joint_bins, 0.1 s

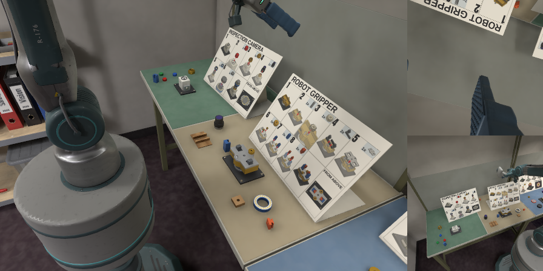R joints 0 -5 118 0 15 0, 592 -2 480, 79 0 -61, 0 100 0, 70. Torso joints 255. Base. Camera 89 -612 706, 33 70 -63, 91 -42 0

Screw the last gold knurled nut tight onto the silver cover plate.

128 128 128 128 128 128 198 128 133 144 128
